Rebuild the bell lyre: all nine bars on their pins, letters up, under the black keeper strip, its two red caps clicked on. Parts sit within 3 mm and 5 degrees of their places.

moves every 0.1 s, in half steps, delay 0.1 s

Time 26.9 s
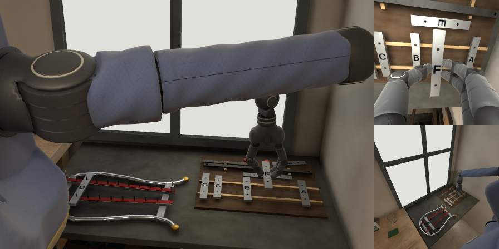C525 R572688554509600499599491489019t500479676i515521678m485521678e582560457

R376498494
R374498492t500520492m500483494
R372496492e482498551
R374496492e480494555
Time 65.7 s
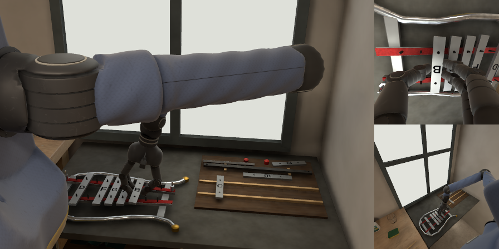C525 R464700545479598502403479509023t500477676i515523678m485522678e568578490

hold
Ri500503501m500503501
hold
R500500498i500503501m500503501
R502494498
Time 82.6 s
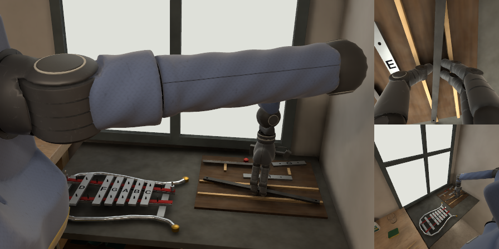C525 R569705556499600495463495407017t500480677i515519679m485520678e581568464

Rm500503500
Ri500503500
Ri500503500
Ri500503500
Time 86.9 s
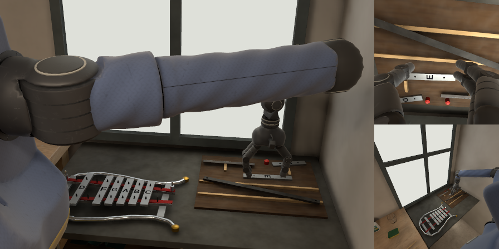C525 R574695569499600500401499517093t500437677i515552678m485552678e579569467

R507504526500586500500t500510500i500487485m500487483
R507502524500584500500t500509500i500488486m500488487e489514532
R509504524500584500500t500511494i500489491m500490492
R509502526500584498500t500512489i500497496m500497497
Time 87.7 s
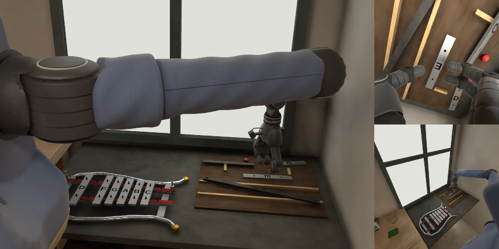C525 R578698580500600500483500598044t500464662i515531660m485529660e575576477

R500512510500534500500i500494498m500495498
R500510504500518498500t500498499i500499500m500500501
R500504500t500502497m500501500
Ri500502501
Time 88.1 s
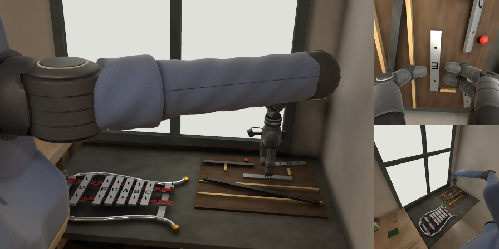C525 R579701582500600499511501599036t500468661i515526659m485526659e574578480

R498494498502500500500m500501500
hold
hold
hold
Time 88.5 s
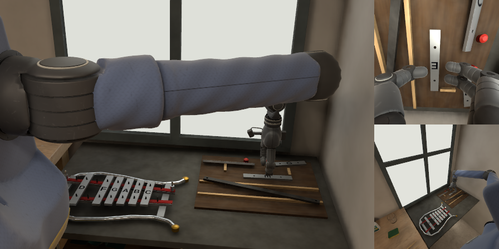C525 R579701582500600500511500599036t500470658i515528660m485528660e574578479

R498512494500498500500
R501526488500494500500
R503530488502494500500
R500522492
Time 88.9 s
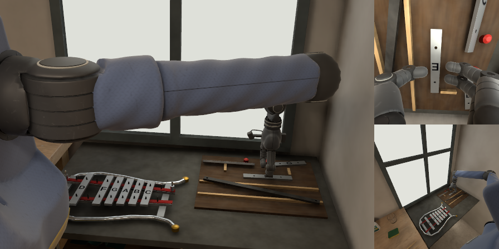C525 R579704582500600500509500600036t500470658i515528660m485528660e574580479

R498518498
R498514502
R498512504
R498508504
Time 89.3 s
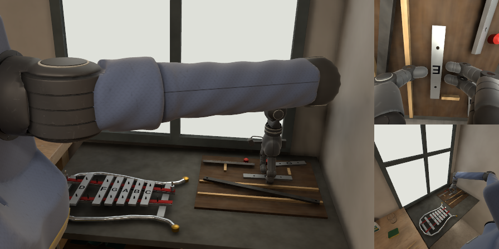C525 R580709581500600501508499600036t500470658i515528660m485528660e574582479

R498506502
Rt500500501
hold
Ri500501500
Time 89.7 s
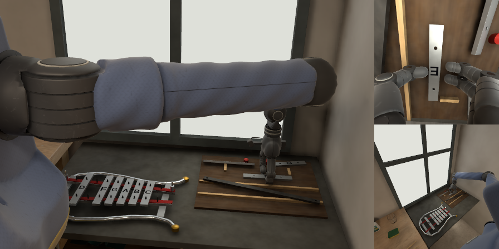C525 R580710582500600501508499600035t500471658i515528660m485528660e573583481

Rt500504501i500496500m500496500
Rt500512500i500488500m500488500
hold
Rt500497500i500489500m500489500
Rt500499498i500499498m500499498
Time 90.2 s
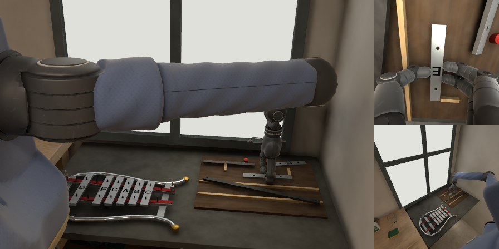C525 R580710582500600501508499600020t500478659i515520660m485521660e573583480

Rt500506495i500496496m500496496
Rt500514493i500495495m500495495
R496494498t500512495
R496490498t500513495i500490497m500490497
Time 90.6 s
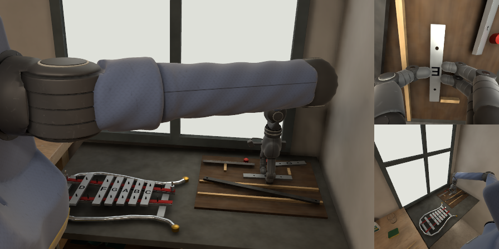C525 R580711582500600501508499600020t500477657i515519659m485519659e573583480

R498486500i500489496
R498480500t500513494m500489496
R496466498506500494500t500514493i500488496m500489496
R494448496513498489500e518474459
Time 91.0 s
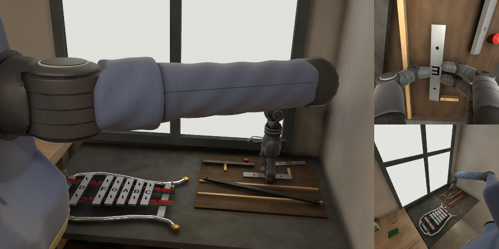C525 R580709582500600501508499600018t500478658i515518659m485518659e574582480

R486422489519496485500
R470402491521494483500
R441412483519486481500
R411430480517476483500
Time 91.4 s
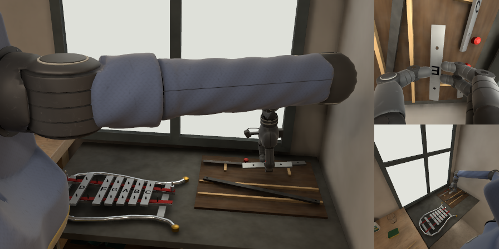C525 R577695581510599513505486599018t500478659i515518660m485518660e579575467

R389462475511470484500
R381484475507468486500e504496492
R379496475503468488500t500515491i500489494e498498510
R379498473502468490500e495498514
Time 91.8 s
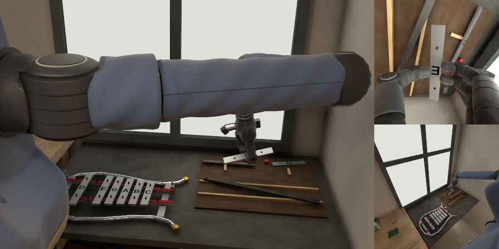C525 R556685577518595525483477596018t500478659i515518660m485518660e582573460

R377498472500466490500
R377498472500466490500
R379496475500468492500
R379498473500468492500e486504541
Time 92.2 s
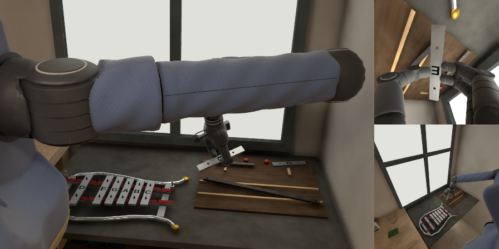C525 R532685572519593531459479589018t500478659i515518660m485518660e580573465

R381500473500468492500e482502547
R379498473500468492500e476502555
R379498473498468492500e471504565
R379496475498468492500e467508571
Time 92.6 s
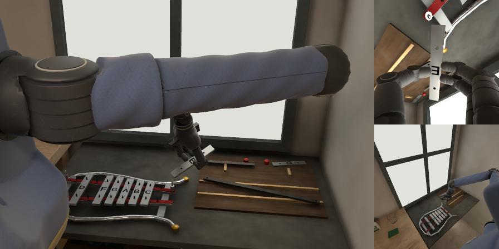C525 R507686566517592536438481576018t500478659i515518660m485518660e576573476

R379496475498468494500e463508570
R381498473498468494500e459506574
R379498473500466494500e453504576
R379498475500466494500e444494584
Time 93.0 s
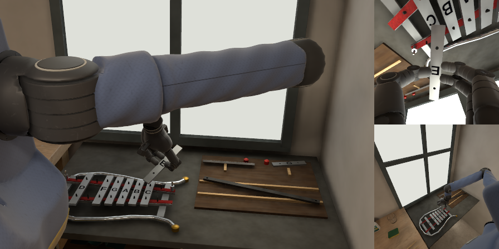C525 R481686561513591539421485559018t500478659i515518660m485518660e567574493

R379496473500468496500e434470591
R379496473500468496500e428474591
R381498473500468494500e424494583
R381500473498466496500e420508579
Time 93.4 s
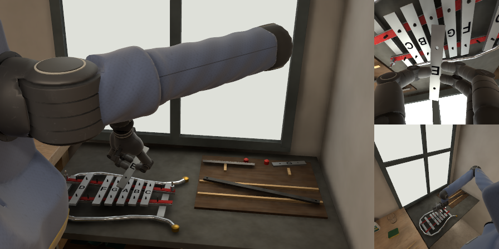C525 R456686556507590543408489539018t500478659i515518660m485518660e551570514

R383508475498468496500
R391522473494470496500e419520568
R417534482490478498500e432498553
R447554488486486497500e453504532
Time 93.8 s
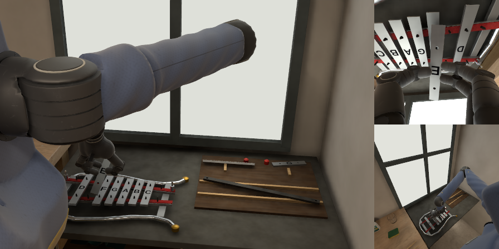C525 R432688551500591542402493517018t500478659i515518660m485518660e531571532

R474550495488492497500e483520513
R490534498490498500500
R498518498494500500500
hold
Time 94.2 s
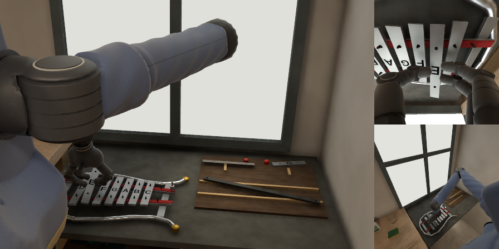C525 R425698549500594534401496510018t500478659i515518660m485518660e523573537

R498498498
hold
Rt500516490i500490496
hold
